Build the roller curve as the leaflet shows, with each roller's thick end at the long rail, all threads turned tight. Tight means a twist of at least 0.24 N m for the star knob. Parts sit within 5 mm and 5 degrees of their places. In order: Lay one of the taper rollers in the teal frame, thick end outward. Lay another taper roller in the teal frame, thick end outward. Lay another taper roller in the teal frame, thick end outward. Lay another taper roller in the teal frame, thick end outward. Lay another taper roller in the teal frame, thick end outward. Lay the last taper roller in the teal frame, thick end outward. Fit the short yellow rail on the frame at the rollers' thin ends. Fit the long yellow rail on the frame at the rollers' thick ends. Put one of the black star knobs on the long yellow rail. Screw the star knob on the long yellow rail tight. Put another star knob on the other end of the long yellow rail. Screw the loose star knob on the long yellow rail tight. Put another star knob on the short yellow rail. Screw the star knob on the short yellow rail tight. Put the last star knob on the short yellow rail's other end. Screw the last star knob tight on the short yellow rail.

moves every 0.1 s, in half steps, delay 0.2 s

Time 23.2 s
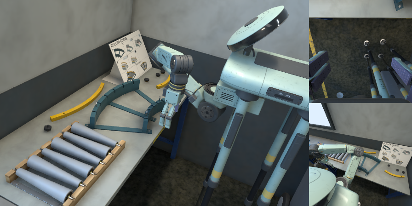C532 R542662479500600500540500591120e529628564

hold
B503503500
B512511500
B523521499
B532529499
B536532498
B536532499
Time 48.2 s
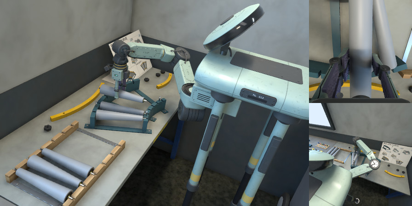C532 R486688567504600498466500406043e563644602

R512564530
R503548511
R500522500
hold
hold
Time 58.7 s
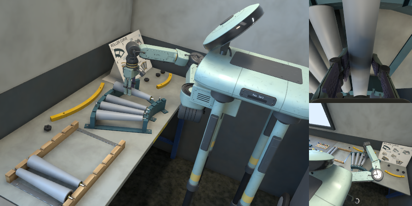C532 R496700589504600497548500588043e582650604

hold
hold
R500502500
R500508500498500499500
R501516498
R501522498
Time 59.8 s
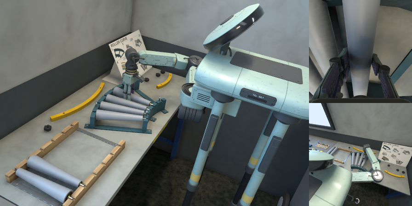C532 R496707588505600497547500588043e582655604

hold
hold
R500500500501500498510
R500500500501500498509
R500500500500500500500
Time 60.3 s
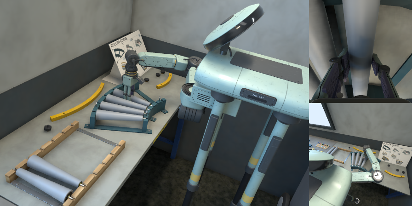C532 R496708588505600497547500588045e582655605

hold
hold
hold
R500482500
R500458500500500500504
R497428495
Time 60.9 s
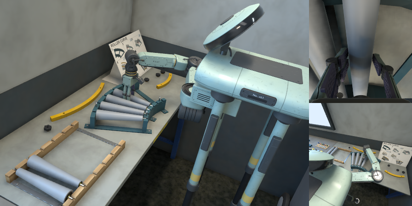C532 R496707588505600497547500588052e582654604

R494412486
R480428459
R468458429500498500500
R454484398e433468494
R446496383500498500500
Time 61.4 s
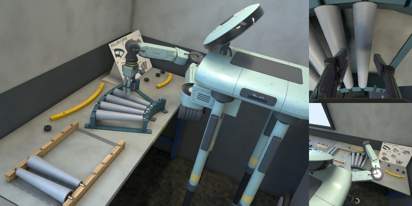C532 R492691580504600497547500588056e576645603

R443500372499498502500
R442500369499498502500
R441500371499498502500
R441500371
R441500371499498502500e378504459
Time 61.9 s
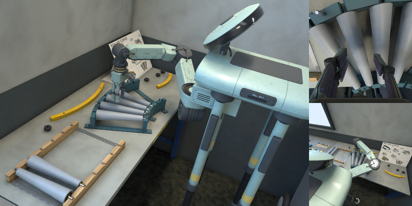C532 R478690549504600498545500589056e552638598

R440500373e379508451
R441502371499498502500
R441500371
R441500371499498504500e394500418
R439500370499498504500e394520414
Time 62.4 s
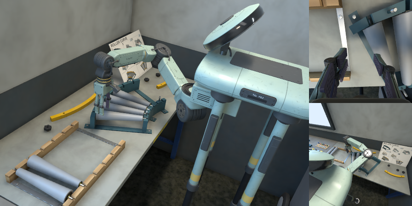C532 R463690516504600499544499590056e521637584

R441502371e400522405
R442500375501498502500
R441500371
R440500373499498504500
R438502372499498504500
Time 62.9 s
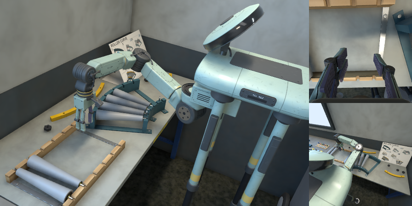C532 R449690484503600500543499590056e497639558

R440502375499498504500
R440502375
R445506385501498504500
R457524411
R469544439
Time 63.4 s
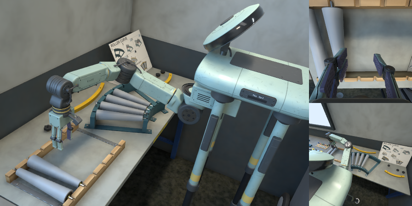C532 R435690454502600500541499591056e486642524

R480554474
R490546491
R496526501
R499510502
hold
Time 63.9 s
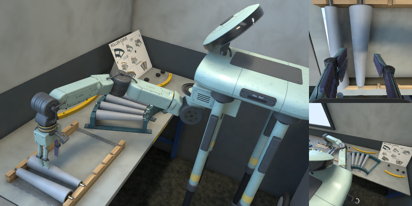C532 R430700443500600501541499591056e484648515

hold
R499508502
R499516502
R499534502
R500546500
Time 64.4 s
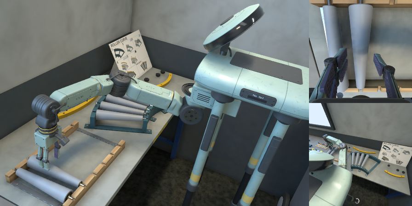C532 R430702443500600500541500591056e483649516

R500554500
R500552500
R500538500
R500526500
R500512500
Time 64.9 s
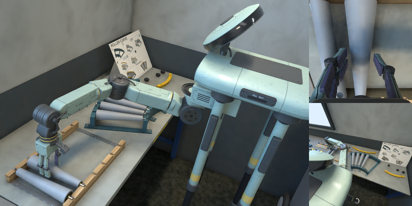C532 R430714444500600500541500591056e482654517

hold
hold
R500498500500500500476
hold
hold
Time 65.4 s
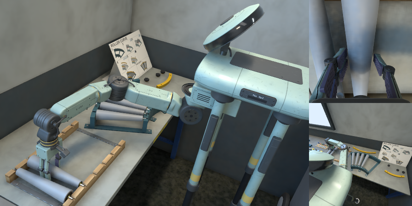C532 R430715444500600500541500591055e482655517

hold
hold
hold
hold
hold
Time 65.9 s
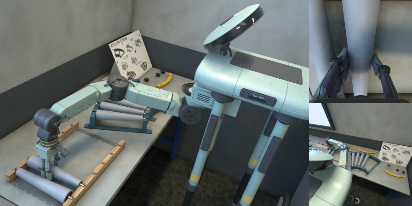C532 R430715444500600500541500591044e482655517

R500482500
R500460500
R501422498
R502394501
R510384517
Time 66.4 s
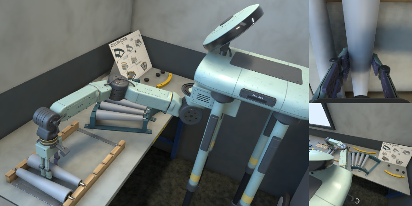C532 R430708443500600500541500591043e483652517

R518390540
R533422576500504500500
R546454600
R554482617499506498500
R558492625e543482635
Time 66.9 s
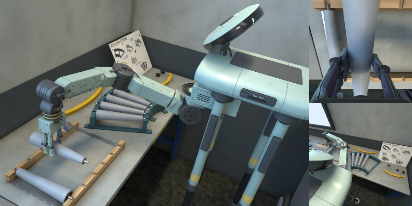C532 R436686456499600500542500591043e487640530

R558498625499506496500e551486627
R560498625501506496500
R560500627501506498500
R560500627501506498500
R560500627499506498500
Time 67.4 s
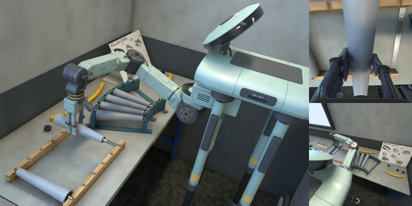C532 R451685488500600499546501589043e501637562

R560498625499506496500
R559498629
R560498627501506498500
R558500625501506498500
R560500625501506498500e610520567
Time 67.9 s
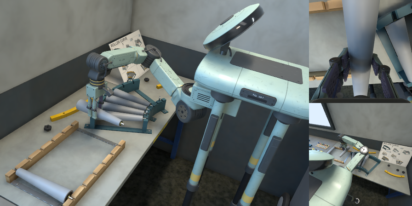C532 R464685517501600498550501587043e524640587

R558498625499506498500e611522556
R560498627499506498500e615524549
R558498625501506498500e620500532
R558498625501506498500e621490520
R560498627501506498500e615500514
